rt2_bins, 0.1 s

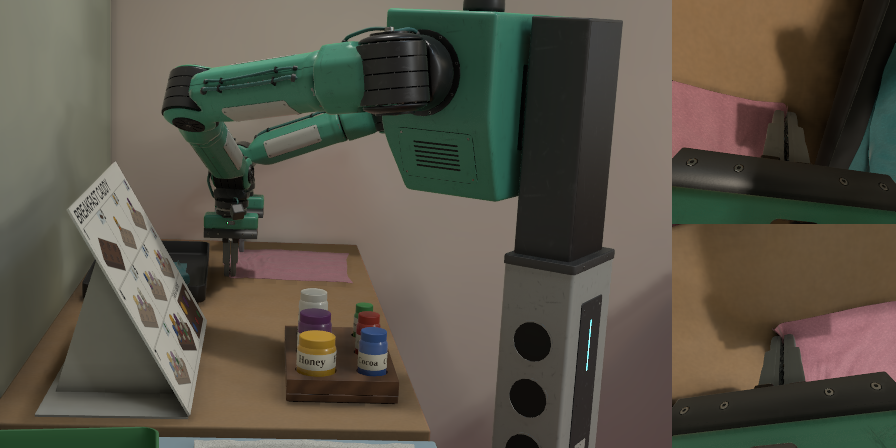R 757 -219 13, -1 0 -100, -80 -60 1, 2. L 620 -28 13, 0 0 -100, 79 61 0, 2. Base. Camera -788 1641 547, 55 -81 -19, -82 -57 4

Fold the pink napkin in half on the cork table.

0 128 128 128 128 128 128 255 128 128 128 128 128 128 254 128 128 128
